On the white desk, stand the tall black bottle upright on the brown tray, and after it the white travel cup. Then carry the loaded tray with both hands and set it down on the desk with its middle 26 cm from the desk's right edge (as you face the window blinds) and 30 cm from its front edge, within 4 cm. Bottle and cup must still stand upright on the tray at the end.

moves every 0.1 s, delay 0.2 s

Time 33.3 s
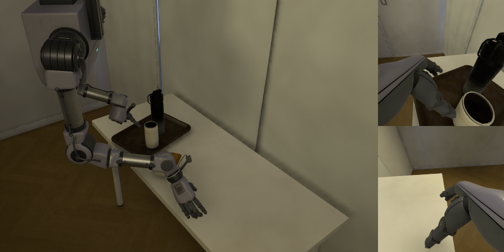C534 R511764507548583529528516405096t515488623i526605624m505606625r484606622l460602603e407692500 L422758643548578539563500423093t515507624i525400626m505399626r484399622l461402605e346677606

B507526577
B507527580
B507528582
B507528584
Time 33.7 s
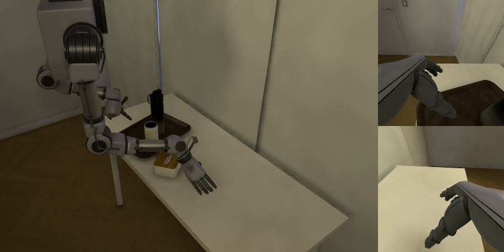C534 R520764544541583538547516413096t515488623i526605624m505606625r484606622l460602603e420692516 L404758658539579549578500438093t515507624i525400626m505399626r484399622l461402605e337677606

B507528584
B507527580
B507526577
B506524573
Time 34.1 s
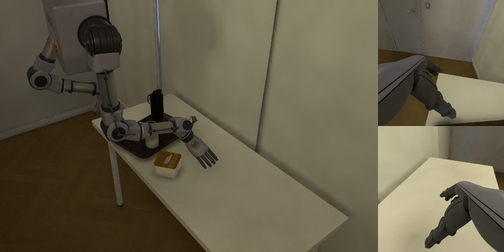C534 R519764588530583547567516427096t515488623i526605624m505606625r484606622l460602603e429692536 L380758670526578556591500458093t515507624i525400626m505399626r484399622l461402605e327677603

B506522568
B506520560
B505517551
B504514543
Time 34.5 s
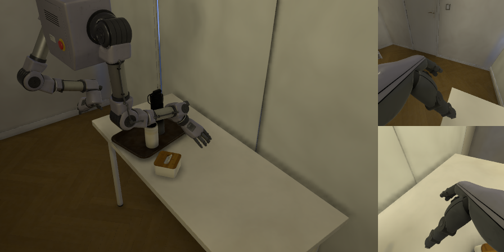C534 R510764624520583552580516443096t515488623i526605624m505606625r484606622l460602603e434692553 L357758676513578561598500478093t515507624i525400626m505399626r484399622l461402605e320677599

B503511534
B503508524
B502504513
hold
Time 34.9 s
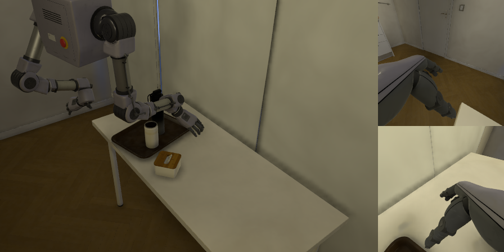C534 R502764643514583554587516453096t515488623i526605624m505606625r484606622l460602603e434692563 L344758676506578562599500490093t515507624i525400626m505399626r484399622l461402605e317677597

hold
hold
hold
R496503500499500502500t500501500i500499500m500499500r500499500l500499501 L510503502497503500500t500499500l500499500
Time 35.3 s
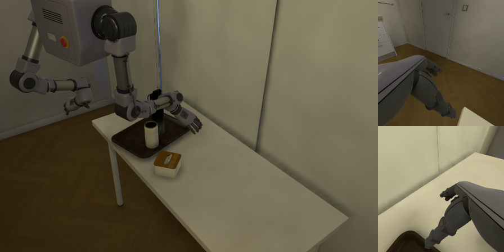C534 R502764645513583554587516454096t515488623i526605624m505606625r484606622l460602603e434692563 L342758676505579562600500491093t515507624i525400626m505399626r484399622l461402605e317677597

R492506499497501505500t500504501i500496501m500495500r500495500l501497502 L522506504494506499500t500495500i500504500m500504500r500504500l500502501
R488509499495501507500t500508501i499493501m500492500r501492500l501494503 L534510507490509499500t500492500i499507500m500507500r501507500l501505502
R485511500494501508500t500510501i499490501m500490500r501490500l502493504 L541513508488511499500t500490500i499509500m500510500r501510500l502507503
R484512499494501509500t500511500i499489500m500489500r501490500l502492504 L544513509487512498500t500489500i499509500m500511500r501511500l502508503
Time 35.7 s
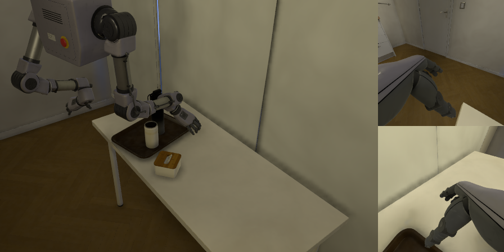C534 R499765645509585552586519453096t515490624i526603625m505603625r484603622l461600604e434692565 L349760677509582557599499486087t515504625i525402626m505401626r485401622l461403606e321679598

R484512499493501510500t500511500i499490500m500489500r501489500l502492503 L545513509487512498500t500489500i499509500m500511500r501511500l502508502
R484512499493501510500t500511500i499490500m500489500r501489500l502491502 L544514509487512498500t500489500i499509500m500511500r501511500l502509501
R483513499493501510500t500511500i499490500m500489500r501489500l502491501 L545514510487513498500t500490500i499509500m500511500r501511500l502509500
R483513499494501509500t500511500i499489500m500489500r501489500l502491499 L545514510487513499500t500490500i499509500m500511500r501511500l502509500
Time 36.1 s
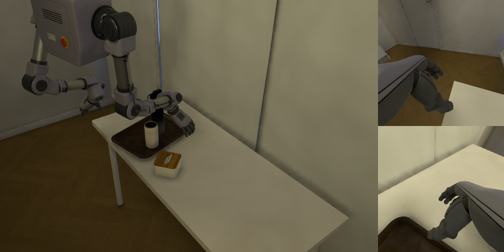C534 R492771644498590543582526449070t515504624i524589626m505590625r485590622l463588609e434692569 L367766680519590538595493470062t515491625i524414626m505415626r486415622l464413609e330685605

R483513498494501509500t500511500i499490500m500489500r501489500 L546514509486513499500t500491500i499510500m500506500r500505500l502509500
R484513498493501510500t500510500i499490500m500490500r501493500 L547514509486512498500t500498500i499506500m500506500r500505500l501505500
R484513499493501510500t500503500i500495500m500495500r500495500l500500499 L546514510486512498500t500497499i500505499l501505500
R484512499494501510500t500502500i500496500m500496500r500496500l501496500 L545514510487512498500t500498499i500504499m500503499
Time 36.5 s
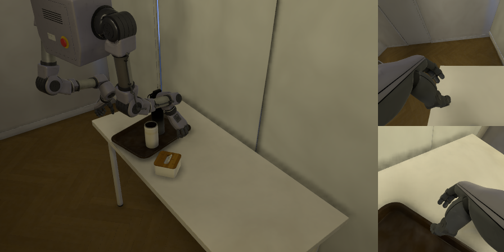C534 R484776643487593535578531445044t515517624i523576626m505576625r487576622l466577610e436692573 L387772683526595516588484455039t515479625i523426626m505426626r487426622l466425609e342690616

R484512498494501509500i500497500m500499500l501495500 L546515510487513498500t501492499i500506499m500503499
R488510499495501507500t500509498i499494498m500497499 L546515509487513498500t500499500i500501500m500500499
R491507500496501506500t500502500i500500499m500499500 L545514510487512498500t500498500i500501500m500501500
R495504500t500501500i500502500 L536510508489509499500t499503500i500498500m500499500
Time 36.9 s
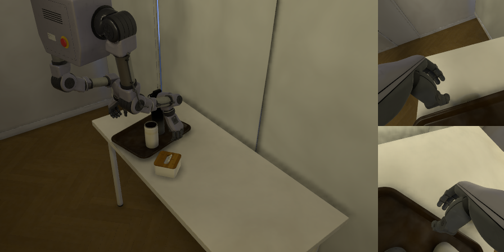C534 R477782642475593526572536441035t515521624i523570626m505571625r487571622l466573609e438691578 L406779687529595493579472445029t516475624i522431625m505430625r487428622l467428609e355692631

L526507505492507499500i500498500
L512504501
R500500499 L504502500
hold
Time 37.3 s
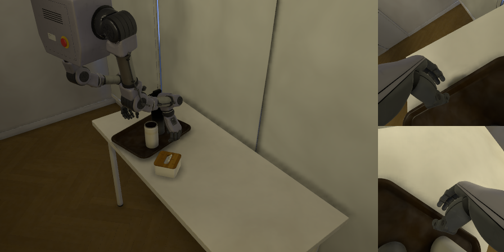C534 R475783642472593524570538440032t515523624i523571625m505570625r487571622l467572609e439691579 L420783689528593476571463440033t515477624i523430625m505430625r487428622l467429609e365690642

L500500500
R500501500 L500501500
R500509500 L500510500
R500518501 L501519499
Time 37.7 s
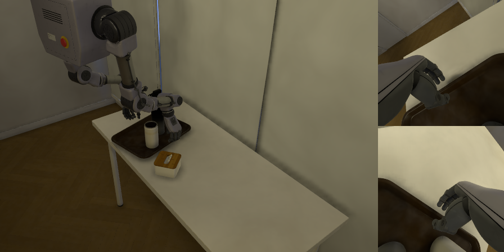C534 R475783642472593524570538440033t515523624i523571625m505570625r487571622l467572609e439691579 L421783689529593476571463440033t515477624i523429625m505429625r487428622l467429609e365690642

R499523502 L502523499
R498523502 L503522498
R497519501 L502518498
R498512501 L502512499
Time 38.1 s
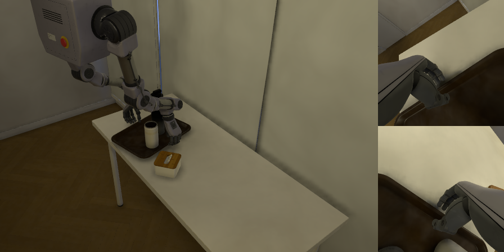C534 R475792643472593524570537440033t515523624i523571625m505570625r487571622l467572609e444689585 L421792688529593476571463440033t515477624i523429625m505429625r487428622l467429609e370689648

R499507501 L501507499
L500505498499501500500
Ri500505501m500504501 Lt500500501i500495502m500497502
Ri501507502m500505502 Li501494502m500496502
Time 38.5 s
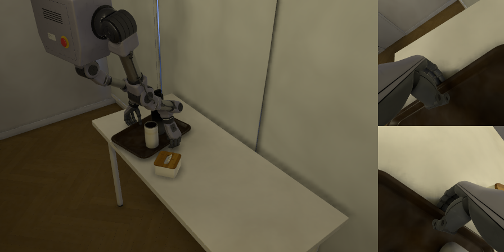C534 R475794643472593524571537439029t515523624i522566624m505568624r487571622l467572609e446688587 L422794689528593476571463440030t515477624i522434624m505432624r487429622l467429609e372687651

Rt500501500i500504502m500502502r500498500l500498500 Li500495502m500498502r500503500l500502500
R496502500t500504501i500500502m500498502r500495500l501495500 L500502496t500496500i500500502m500502502r501506500l501505500
R496501501t500504500i500499501r500495500l501495500 L500501496t500494499i500500501m500502501
R496500501t500505500i500498501m500496501r500495500l501495500 L500500496t500494500i500502501m500504501r501506500l501505500
R497499500t500506500i500497501m500495500r500495500l501496500 L500500497t500495500i500504500m500505500r501506500l501505500
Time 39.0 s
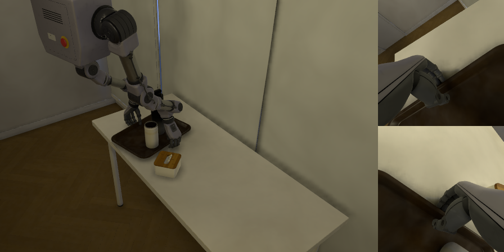C534 R475794643472593524571537439026t515525625i522565625m505566625r487568622l467569609e445688587 L422794689528593476570463439027t515476625i522435625m505433625r487433622l467432609e372688650

Rm500495500r500495500l501496500 L500499498t500496500m500505500r501506500l501505500
R499499500t500504500i500495500m500494500r500495500l501496500 Lt500495500i500504500m500506500r501506499l501505500
Rt500505500i499494500m500495500r501494500l501496500 Lt500495500i500504500m500505500l501505500
Rt500505500i500497500m500494500r500499499l501496500 Lt500496500i500504500m500505500r500501499l501505500
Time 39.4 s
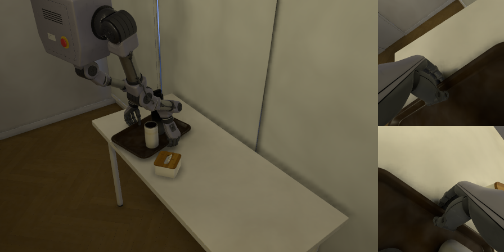C534 R474794643472593524570537440015t515531625i522562626m505561625r488562622l468564609e445689587 L422794688528593475570463439016t515470624i522439625m505439625r488439622l469438609e372688650

Rt500505500i500499500m500494500r500500499l501496500 Lt500495500i500499500m500506500l501506500
Rt500505500i500500499m500499500l501496500 Lt500495500i500499500m500506500l500500499
Rt500505500m500500499l500501500 Lt500495500m500501500l500499499
Rt500505500 Lt500495500m500500499
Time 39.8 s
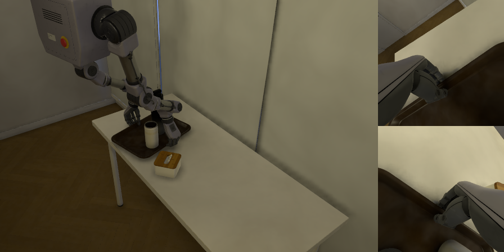C534 R474794643472593524570537440006t515537625i522560626m505556627r488562622l469560609e445689587 L422794688528593475570462439007t515464624i522440625m505445626r488439622l470442610e371688650

Rt500506498i500495499m500496499l500499500 Lt500499500i500501500m500503499
Rt502518492i499487496m500491497r500497499l500499500 Lt502487495i499508498m500508497r500503499
Rt504529484i498481492m500488494r500495498l500498499 Lt504475488i499515495m500512495r500505498l500501500
Rt505532482i498480492m500488494r500494498l500497499 Lt505467482i498519492m500514493r500506498l500502500
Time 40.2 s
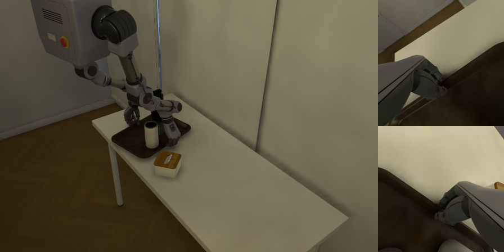C534 R474794643471593524570538440001t515541624i522559626m505556626r488562622l469560609e445689587 L422794688528593475570462439003t515460624i522440625m505445627r488439622l469440609e372688650

Rm500488494 Li499517492
R501498500l500499500 L500498501i499517492m500514493l500503499
R501493500m500488494l500499500 L500493501r500506498
R501486500l500498500 L500486501i499517493
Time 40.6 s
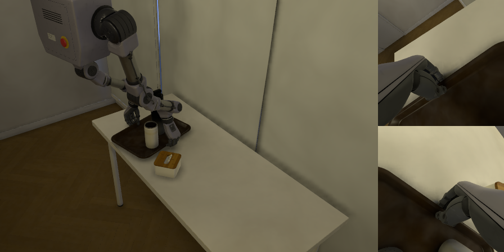C534 R474794643471592525570538440000t515543623i521558625m505555626r488561621l469560609e445689587 L422794688529592475570462439000t515458623i521442625m505446626r488440622l469441609e371688650

R501477501 L501477501
R501470501 L500469501l500501500
R501462501 L500463501
R501459500 L500461501
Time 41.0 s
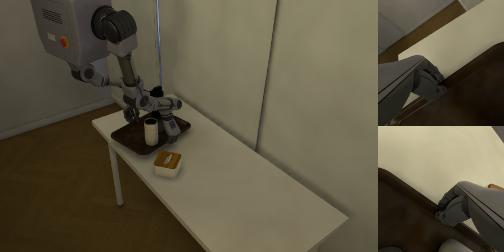C534 R474786643471592525570538440000t515543623i521558625m505555626r488560621l469560609e440690581 L422786688529592475570462439000t515458623i521442625m505446626r488441621l469441609e367690643

R502460501 L501462502
R502466501 L501466502
R502473501 L501473502
R501480500 L500481501
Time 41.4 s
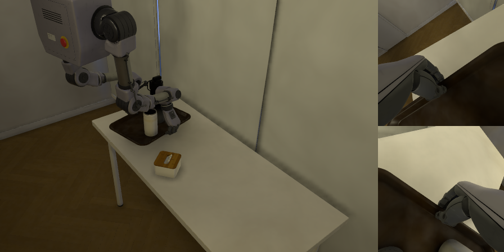C534 R474770643471592525570538440000t515542623i521558625m505555626r488560621l469560609e433691576 L422770688529592475570462439000t515458624i521442625m505446626r488441621l469441609e363691636

R501489500 L500490501
hold
hold
hold
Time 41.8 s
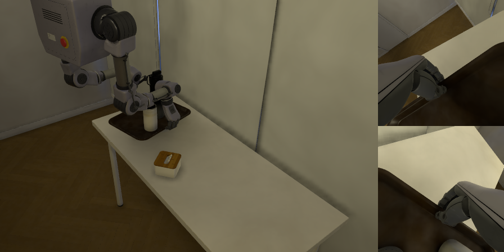C534 R474766643471592524570538440000t515542623i521558625m505555626r488560621l469560609e432692575 L422766688529592475570462439000t515458624i521442625m505446626r488441621l469441609e362691634

B500498500
B500494499
B499488498
L502498500 B498481497
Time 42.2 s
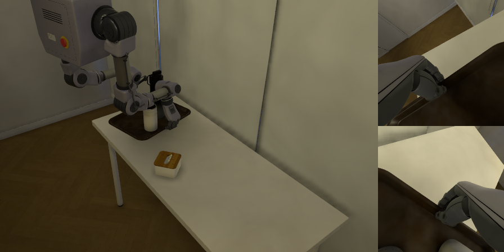C534 R474766643471592525570538440000t515542623i521558625m505555626r488560621l469560609e433692574 L422766687529592475570462439000t515458624i521442625m505446626r488441621l469441609e363691634

Rt506530484i498481492l500497499 B498475497
B498468496
B497462495
Rm500488494l499499500 B497457494
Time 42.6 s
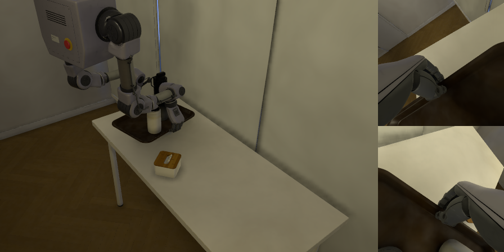C534 R482766635471592525570538439000t515542623i521558625m505554626r488560621l469559609e440692567 L430766680528592474569462439000t515458623i521442625m505446626r488441621l469441609e371691627

B496451494
B496447493
B495442492
B495438491
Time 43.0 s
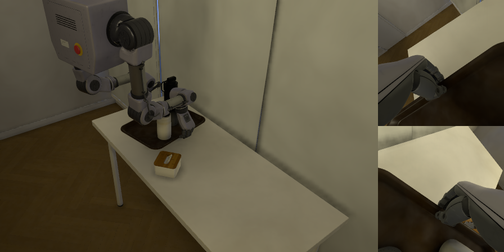C534 R499766616472592525569538438000t515542623i521558625m505554626r488560621l469560609e454692552 L449766663528592474568462437000t515458624i521442625m505446626r488441621l469441609e386691613

B495434491
B495431491
B495428491
B494426490
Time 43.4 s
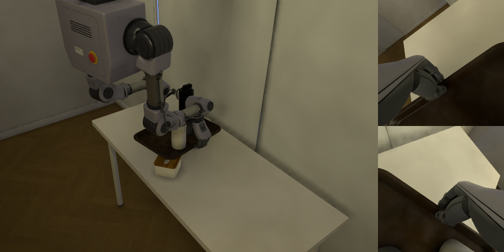C534 R518766597472592526567538436000t515542623i521558625m505554626r488560621l469560609e472692531 L468766644527592473566462436000t515458623i521442625m505446626r488441621l469441609e406691594

B494425490
B494424490
B494425490
B494425490
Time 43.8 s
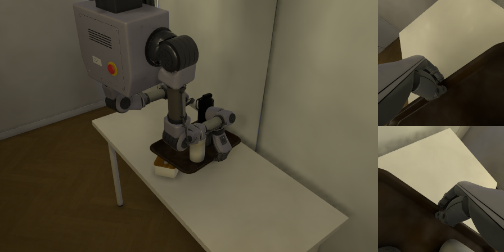C534 R540766571473592527565538434000t515542623i521558625m505554626r488560621l469560609e493692507 L492766619526592472564462434000t515458624i521442625m505446626r488441621l469441609e428691572

B494425490
B494428490
B494429490
R501498500 B495432491
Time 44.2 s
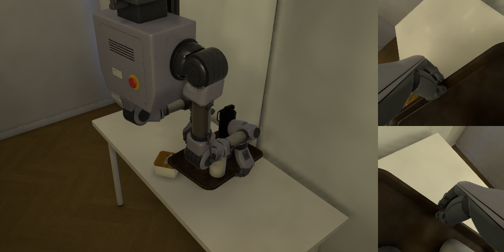C534 R562766544474592528563538433000t515542623i521558625m505554626r488560621l469560609e513692482 L515766595526592471562462432000t515458623i521442625m505446626r488441621l469441609e450691548

B495434492
Rm500488493l499498500 L501498501501499500500 B495439492
B495444492
B496448493
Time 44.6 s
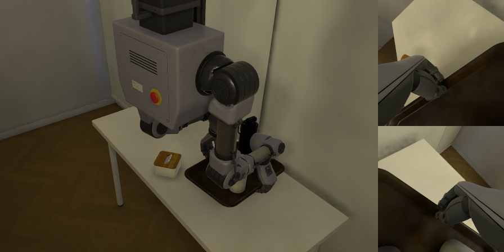C534 R581766520475592528562538431000t515542623i521558625m505554626r488560621l469560609e530692459 L535766572525592471561462430000t515458624i521442625m505446626r488441621l469441609e469691527

Rl499497499 B497453494
B497458494
B497464495
Rl499499500 B498470496
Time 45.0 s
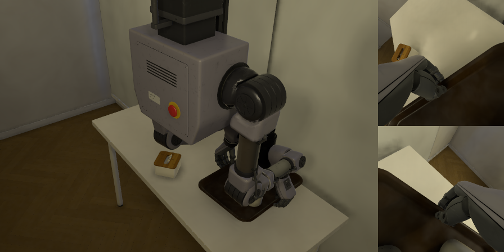C534 R594766502475592529560538430000t515542624i521558625m505554626r488560621l469560609e542692442 L550766554525592470559462429000t515458624i521442625m505446626r488441621l469441609e482691511

B498476497
Lt506470484m500514492 B499483498
B499489499
hold
